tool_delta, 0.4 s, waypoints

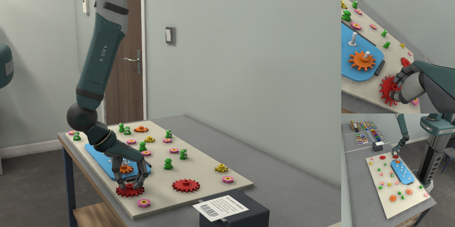R -114 466 943, 0 100 0, 97 0 25, 19, tips 15 29 124, 23 66 125, 6 61 126. Base. Camera 503, 0 27 96, 100 0 0

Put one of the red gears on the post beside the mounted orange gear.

R500501501500500500493t500505500i500493500m500500500
